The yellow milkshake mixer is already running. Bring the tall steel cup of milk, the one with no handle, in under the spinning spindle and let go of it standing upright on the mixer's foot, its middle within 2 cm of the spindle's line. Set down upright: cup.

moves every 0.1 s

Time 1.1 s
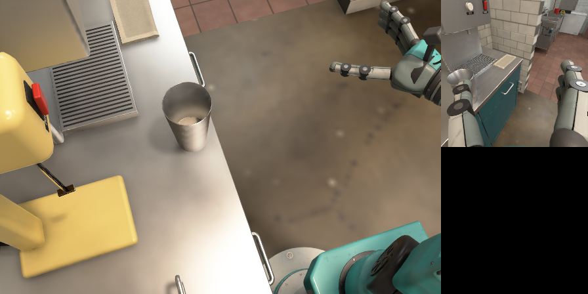C567 R558643358430519569568488572106t500436622i519562623m500562623r481562623

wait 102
R499501501
R491506504499498499500
R481512508497495497500
R471520510496491496500
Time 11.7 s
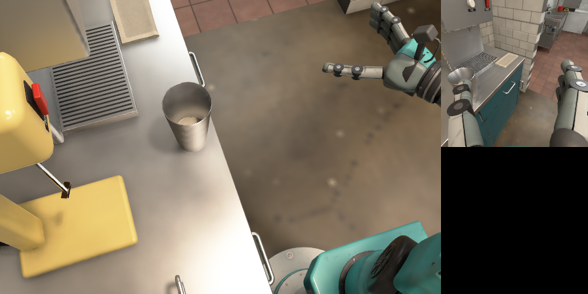C567 R554646360428521566565489575106t500436622i519562623m500562623r481562623

R463528509495489495500
R459535505494488494500
R458539498494488494500
R461541490494488494500
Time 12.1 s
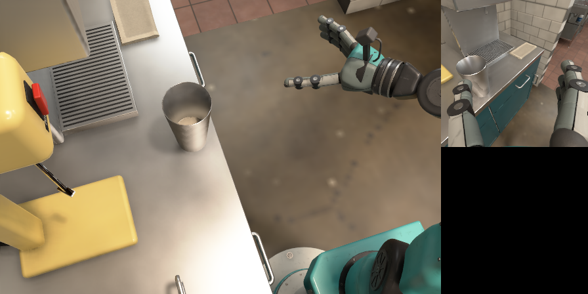C567 R540658362421531553553490584106t500436622i519562623m500562623r481562623

R463542483494487493500
R465542480494487493500
R465542479494487494500
R465539481494488494500
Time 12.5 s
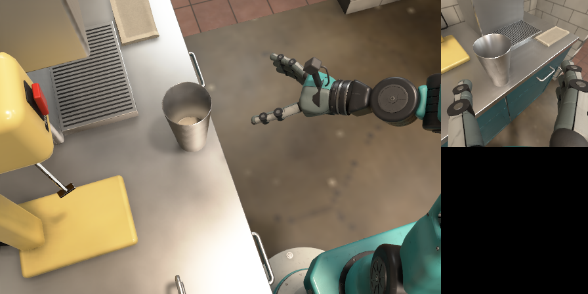C567 R522678354416543532533495594106t500436622i519562623m500562623r481562623

R465535486494489494500
R470527493495491495500
R477518498497493497500
R488508500498496498500
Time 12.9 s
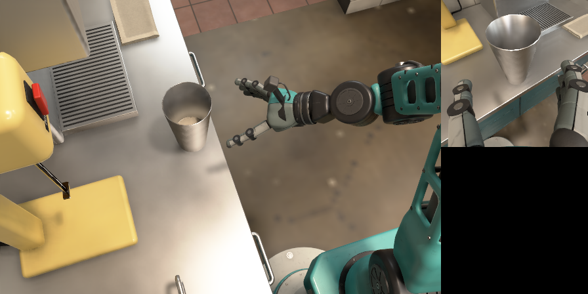C567 R510689350416550519521499598106t500436622i519562623m500562623r481562623

R496503501
R500500501500500500500
hold
hold
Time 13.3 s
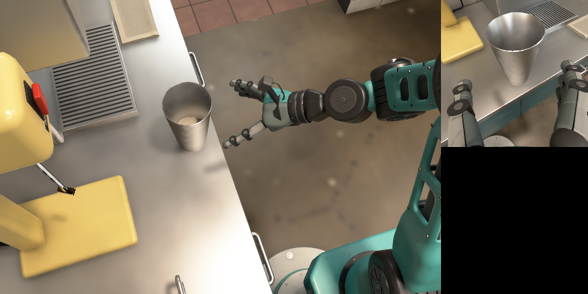C567 R508691351416551516519500598106t500436622i519562623m500562623r481562623

hold
hold
hold
hold
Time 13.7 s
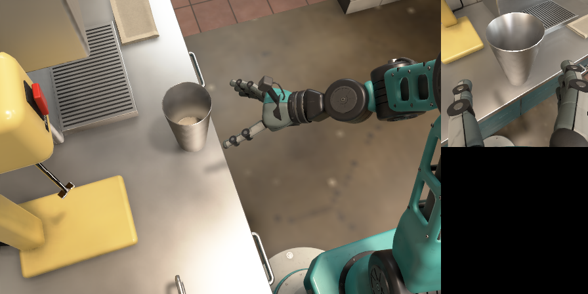C567 R508691351416551516519500598106t500436622i519562623m500562623r481562623

hold
hold
hold
hold
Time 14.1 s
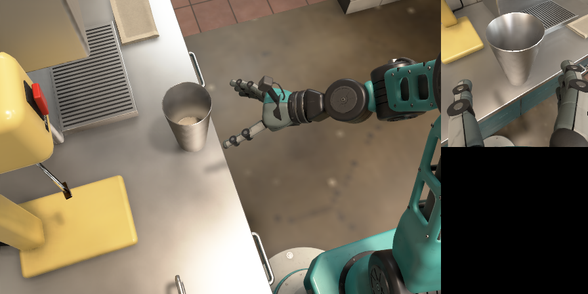C567 R508691351416551516519500598106t500436622i519562623m500562623r481562623

hold
hold
hold
hold
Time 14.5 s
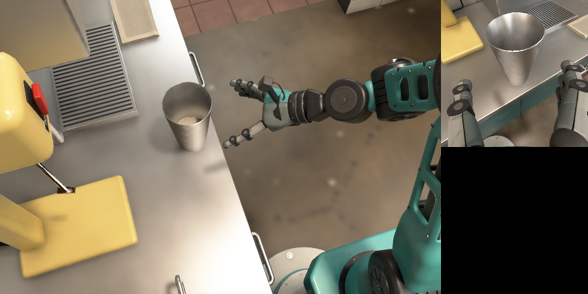C567 R508691351416551516519500598106t500436622i519562623m500562623r481562623

hold
hold
hold
hold
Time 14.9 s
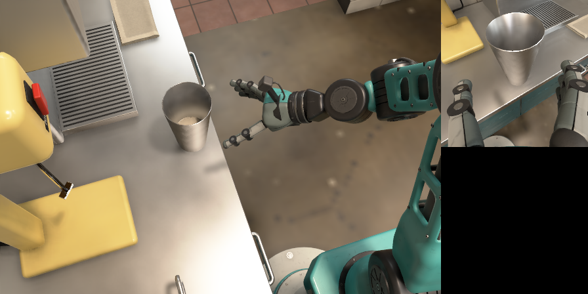C567 R508691351416551516519500598106t500436622i519562623m500562623r481562623

hold
hold
hold
hold
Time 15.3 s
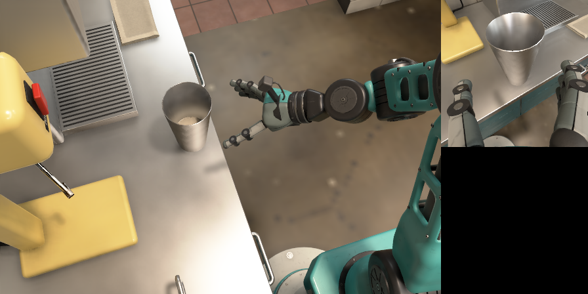C567 R508691351416551516519500598106t500436622i519562623m500562623r481562623

hold
hold
hold
hold
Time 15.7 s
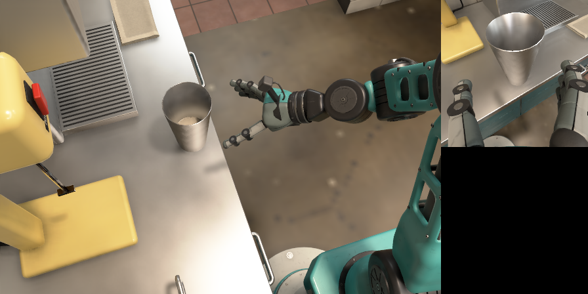C567 R508691351416551516519500598106t500436622i519562623m500562623r481562623

hold
hold
hold
hold
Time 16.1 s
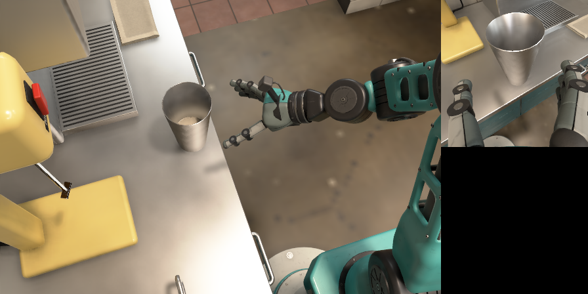C567 R508691351416551516519500598106t500436622i519562623m500562623r481562623

R496504501
R490508502
R484513505
R479516506
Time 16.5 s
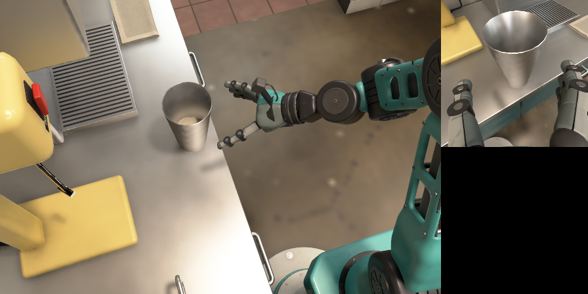C567 R504694352416551516519500598106t500436622i519562623m500562623r481562623

R474518508
R471518508
R470516507
R472512506
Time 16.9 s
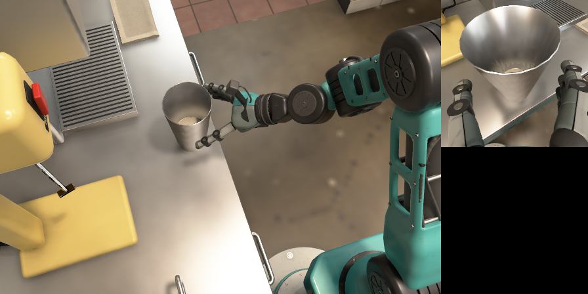C567 R493701355416551516519500598106t500436622i519562623m500562623r481562623

R478507504
R485504503
R492502501
R497500501
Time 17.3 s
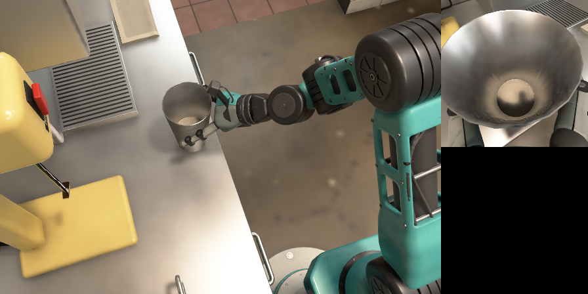C567 R486703356416551516519500598106t500436622i519562623m500562623r481562623

hold
hold
hold
hold
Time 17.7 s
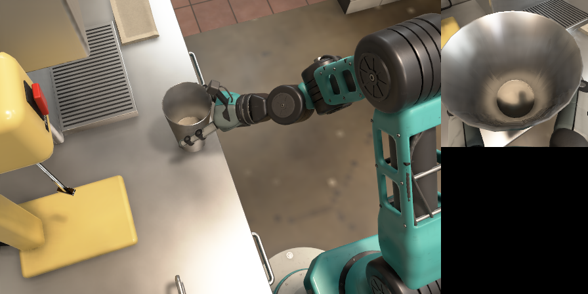C567 R485703357416551516519500598106t500436622i519562623m500562623r481562623

hold
hold
hold
hold
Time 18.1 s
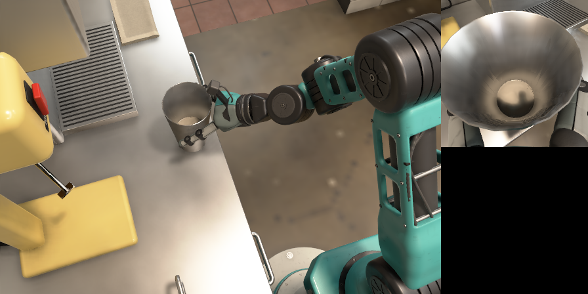C567 R485703356416551516519500598106t500436622i519562623m500562623r481562623

Rt500503500i500497500m500497500r500497500
Rt500505500i500495500m500495500r500495500
hold
Rt500504500i500496500m500496500r500496500
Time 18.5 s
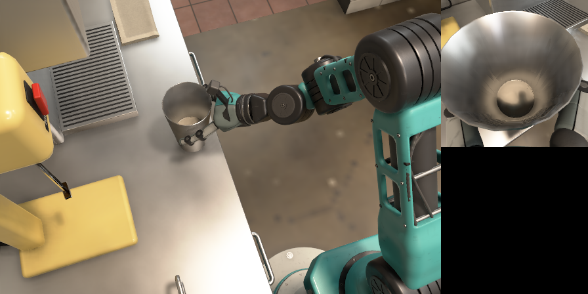C567 R485703356416551516519500598102t500441622i519558624m500558624r481558624

Rt500503500i500496500m500496500r500496500
Rt500503500i500496500m500496500r500496500
Rt500503500i500496500m500496500r500496500
Rt500503499i500496499m500496499r500496499
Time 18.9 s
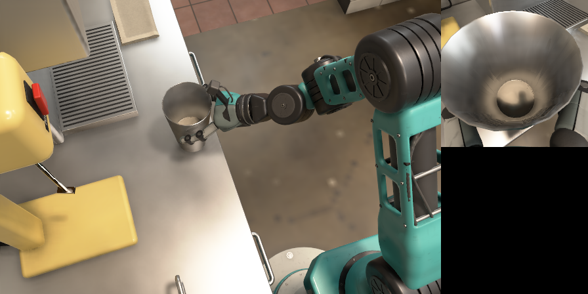C567 R485703356416551516519500598095t500444622i519553624m500553624r481553624

Rt500503499i500496499m500496499r500496499
Rt500503500i500496500m500496500r500496500
Rt500503500i500495500m500495500r500495500
Rt500499500i500494500m500494500r500494500
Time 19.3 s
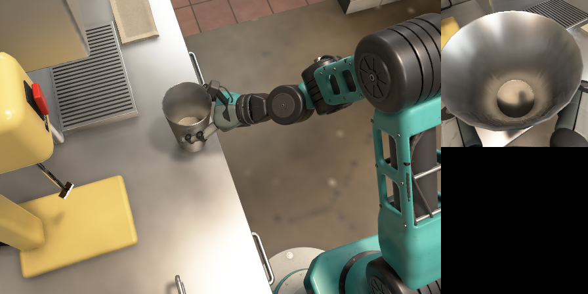C567 R485703356416551516519500598087t500446622i519548623m500548623r481548623

Rm500499500
Ri500501500r500495500
Rm500501500r500494500
hold
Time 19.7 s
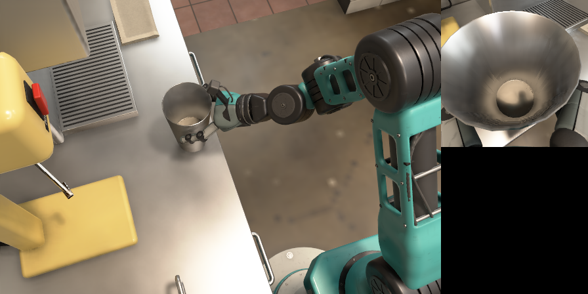C567 R485703357416551516519500598088t500445622i519546623m500547623r481543623

Rt500513501i500494500m500495500
Rt500524501i500488501m500489501r500491501
Rt500534499i500483500m500484501r500485500
Rt500532499m500484501r500483500
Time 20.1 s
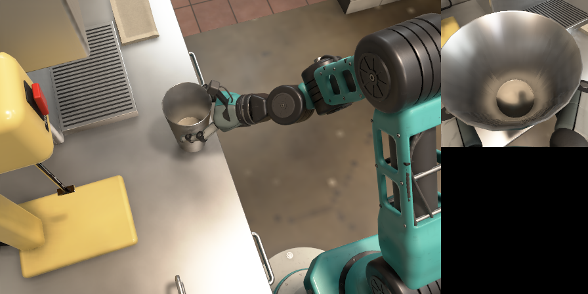C567 R485703356416551516519500598083t500448622i519545623m500546623r481542623

R500498500t500532498i500483500m500482500r500482499
R500493500
R500488500
R500483500
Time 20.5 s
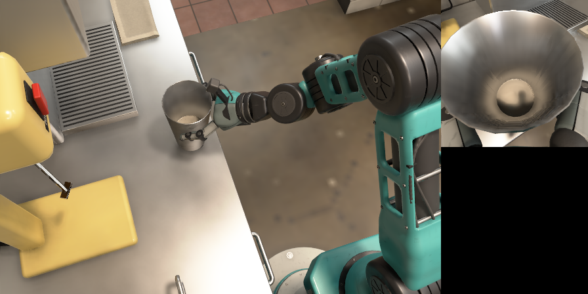C567 R485702356416551516519500598082t500449622i519545623m500546623r481542623

R501482500
R501484500
R500490500
hold
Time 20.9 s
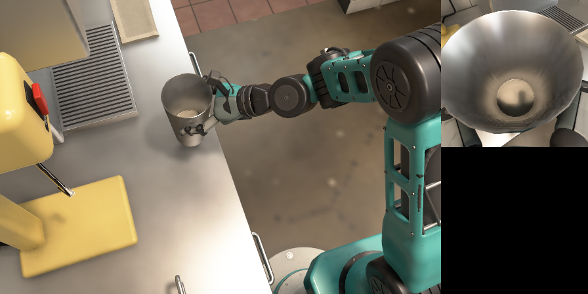C567 R486695356416551516519500598082t500449622i519545623m500546623r481542623

hold
hold
hold
hold
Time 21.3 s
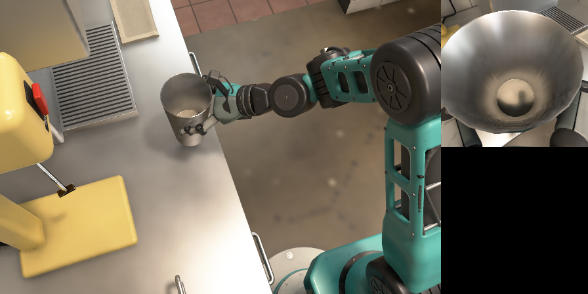C567 R485695356416551516519500598082t500449622i519545623m500546623r481542623

hold
hold
hold
hold
